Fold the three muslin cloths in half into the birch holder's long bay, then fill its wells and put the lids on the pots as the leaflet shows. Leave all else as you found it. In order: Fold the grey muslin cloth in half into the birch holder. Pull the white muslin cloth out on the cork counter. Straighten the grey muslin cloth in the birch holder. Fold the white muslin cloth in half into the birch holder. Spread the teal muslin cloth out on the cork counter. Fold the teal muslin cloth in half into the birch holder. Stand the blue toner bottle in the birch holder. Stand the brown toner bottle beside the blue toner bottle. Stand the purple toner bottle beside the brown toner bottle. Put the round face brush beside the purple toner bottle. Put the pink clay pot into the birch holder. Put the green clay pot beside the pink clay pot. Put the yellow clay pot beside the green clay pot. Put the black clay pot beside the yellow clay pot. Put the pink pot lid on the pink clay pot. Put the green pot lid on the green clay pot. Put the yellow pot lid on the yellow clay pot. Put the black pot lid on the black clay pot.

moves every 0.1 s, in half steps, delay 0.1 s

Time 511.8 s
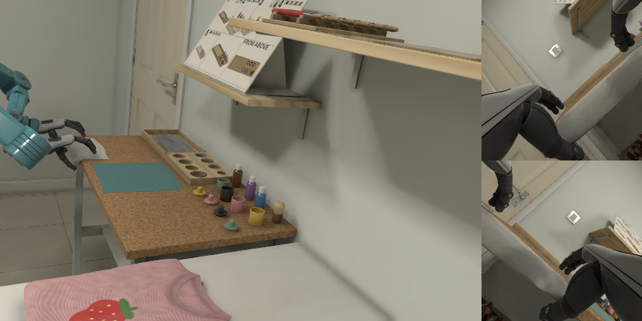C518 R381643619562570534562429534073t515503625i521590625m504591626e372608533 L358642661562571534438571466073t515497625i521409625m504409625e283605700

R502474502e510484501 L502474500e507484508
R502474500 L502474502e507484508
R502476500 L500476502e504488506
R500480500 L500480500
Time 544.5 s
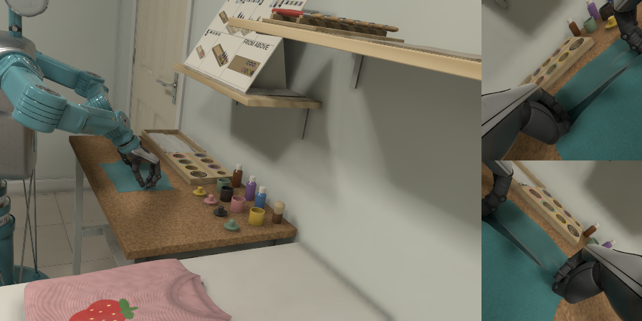C518 R445638570500600501587500549000t516543622i521556625m505557624e398568492 L422639613501600500412501452001t516456621i521445623m504433623e369587667

R500494500 L498496500
R500490500 L498490500498500502500t501496499m500502500
R500484502i499490497 L500482500i500505499
R500482502 L500480500t501495499m500501500
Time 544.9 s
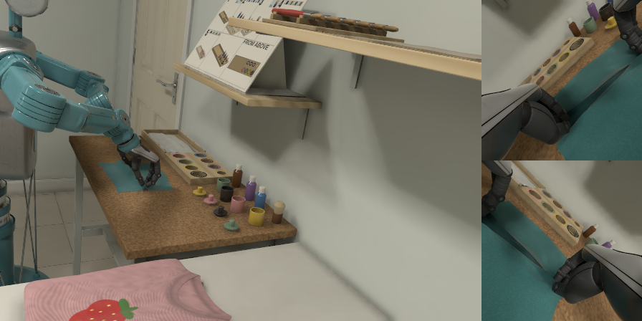C518 R445637570500600500587500549000t516543622i521556625m505557624e398568492 L422637613500600499412499452000t516456621i520446623m504436624e369587668

R500482500498500500500i499490496m500498499 L500482500m500502500
R500486498t501510496m500497499 L500486500t499507503i500498501m500499501
R500492500 L500492500t499504503i500501501m500502502
hold
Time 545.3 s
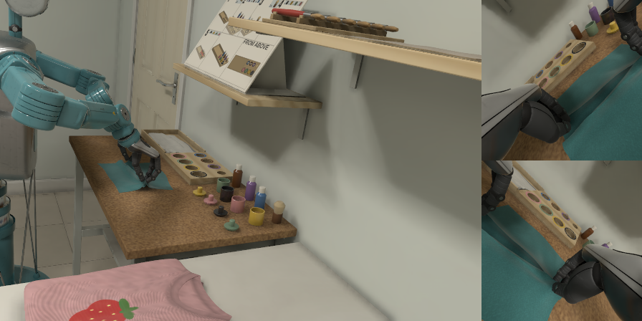C518 R445633570500600500587501549000t516542622i521555625m504556623e397567492 L422634613500600499412499452002t515458623i521445625m504436624e369585668

Lt500498501i500503501m500504501
R500500500 Lt500496500i500504500m500505500
L500500500t500508500i500492500m500500499
L500498500t500515500i500485501m500493500
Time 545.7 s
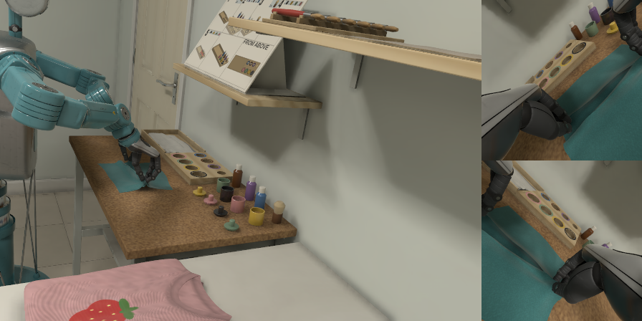C518 R445633570500600500587501549000t516542622i521555625m504556623e397567492 L422634613499600499412499452000t515459625i521447626m504441626e369585668

L500494500502500498500t500519500i500482500m500486500
L502492498t500520500i500481500m500483501
L502492498502500498500t500519500i500482499m500482500
L500492498502500498500t500515500i500485500m500486500
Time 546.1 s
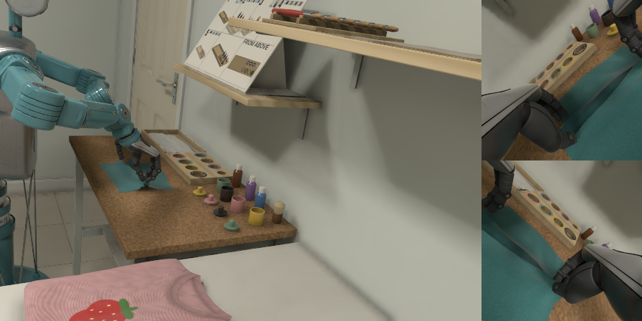C518 R445633570500600500587501549000t516542622i521555625m504556623e397567492 L422632613501600500412501452039t515480625i521426626m504425626e370585668

hold
L500498500i500497500
hold
hold
hold
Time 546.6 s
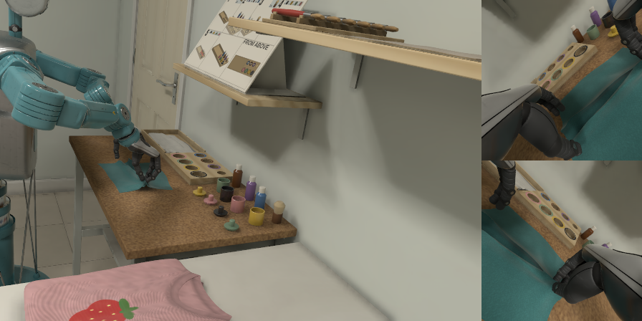C518 R445633570500600500587501549000t515543622i521555625m504556624e397567492 L422631613501600501412502452062t515492625i521415626m504414626e370584667

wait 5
Rm500498500
hold
hold
hold
L500504500
L500508500
L500514500
L500518500
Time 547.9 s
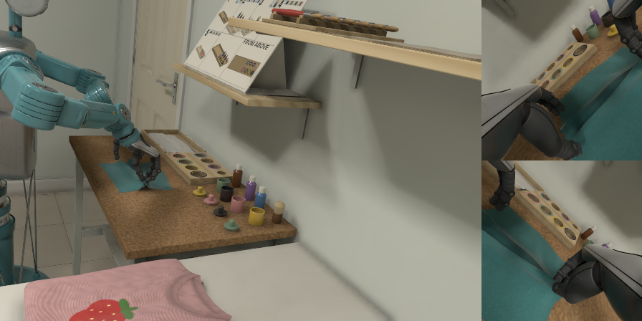C518 R445633570500600500587501549000t515543622i521555625m504556624e397567492 L422633613501600501412502452062t515492625i521415626m504414626e370585667

L500520500
L502520500
L502516500500498498500
L500512500
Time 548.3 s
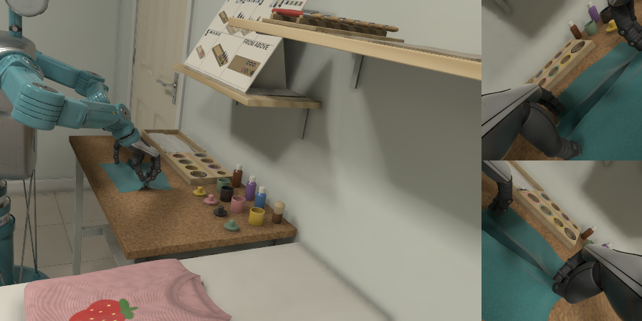C518 R445633570500600500587501549000t515543622i521555625m504556624e397567492 L422637613501600501412502452062t515492625i521415626m504414626e369587667

hold
L500502500
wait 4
L500504500
L500506500
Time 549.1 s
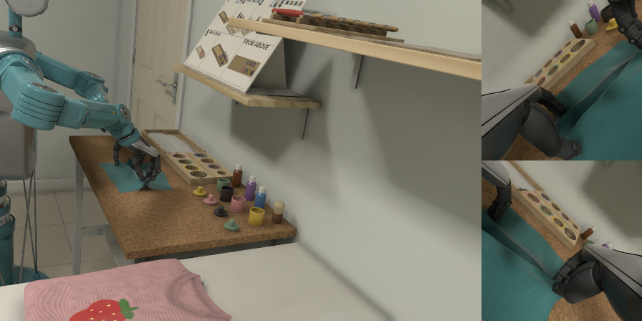C518 R445633570500600500587501549000t515543622i521555625m504556624e397567492 L422638613502600501413502451062t515492625i521415626m504414626e369588667

L500506500
L500506500
Lt501500500
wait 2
L500504500
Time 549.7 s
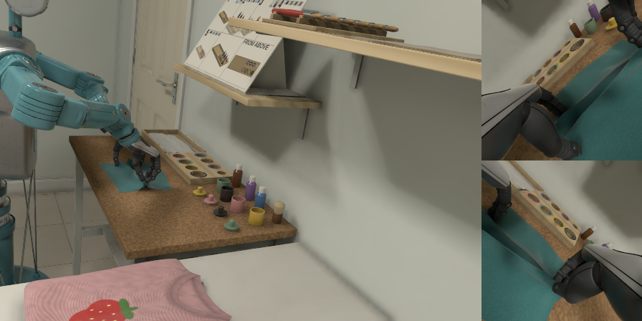C518 R445633570500600500587501549000t515543622i521555625m504556624e397567492 L422638612502600501413502451062t514492624i521415626m504414626e369588667

hold
Lt502500500
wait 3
Lt502505500i500494500m500495500
Lt503512500i500489500m500488500
L500506500500500500500t503520499i500484500m500484500
Lt503526495i500485498m500484499
L496504498t502524493
